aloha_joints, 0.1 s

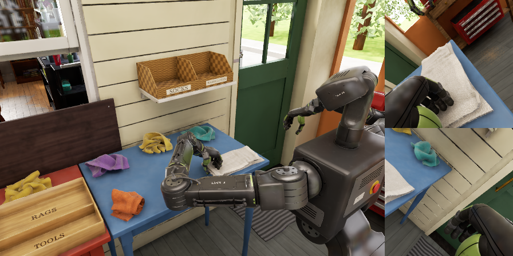R joints 43 77 -23 136 71 -80 42, 393 -276 925, 7 3 -100, 98 18 7, 40, tips 15 19 124, 21 74 125, 4 74 125, -12 75 121, -28 76 109. L joints 75 50 -77 93 114 -64 -56, 472 146 818, 1 -10 -99, 0 99 -10, 40, tips 15 -19 125, 21 -74 125, 4 -74 125, -13 -75 122, -27 -77 110. Torso joints 292. Base. Camera -293 742 1536, 75 -48 -46, -55 -84 -2
[1.304, 0.877, -1.344, 1.623, 1.996, -1.114, -0.979, 0.42, 0.015, -0.019, 0.125, 0.021, -0.074, 0.125, 0.004, -0.074, 0.125, -0.013, -0.075, 0.122, -0.027, -0.077, 0.110, 0.752, 1.338, -0.402, 2.379, 1.236, -1.405, 0.739, 0.41, 0.015, 0.019, 0.124, 0.021, 0.074, 0.125, 0.004, 0.074, 0.125, -0.012, 0.075, 0.121, -0.028, 0.076, 0.109, 0.292, 0.000, 0.000, 0.000]

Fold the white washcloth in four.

[1.299, 0.876, -1.345, 1.620, 1.995, -1.112, -0.983, 0.35, 0.015, -0.024, 0.125, 0.021, -0.071, 0.126, 0.004, -0.069, 0.125, -0.013, -0.069, 0.122, -0.027, -0.073, 0.110, 0.752, 1.337, -0.403, 2.379, 1.236, -1.406, 0.739, 0.42, 0.015, 0.019, 0.124, 0.021, 0.073, 0.125, 0.004, 0.074, 0.125, -0.012, 0.075, 0.121, -0.028, 0.076, 0.109, 0.292, 0.000, 0.000, 0.000]
